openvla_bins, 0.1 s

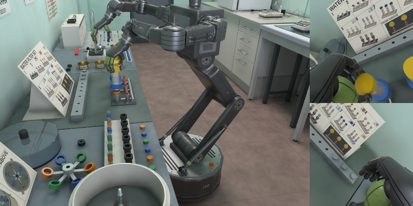R -323 -384 1561, -1 88 47, -91 19 -37, 61, tips 15 9 124, 21 85 126, 4 85 126, -12 85 122, -28 87 109. L -197 -172 1266, 0 88 48, 91 -20 37, 39, tips 15 -20 124, 21 -75 126, 4 -73 125, -12 -67 121, -28 -69 110. Base. Camera 1409, 1 -88 -47

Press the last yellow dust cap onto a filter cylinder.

128 128 128 128 128 128 161 128 128 128 128 128 128 128 128 128 128 128 128 128 128 128 128 128 128 128 128 128 63 129 124 125 128 130 126 128 129 127 128 128 128 128 128 128 128 128 128
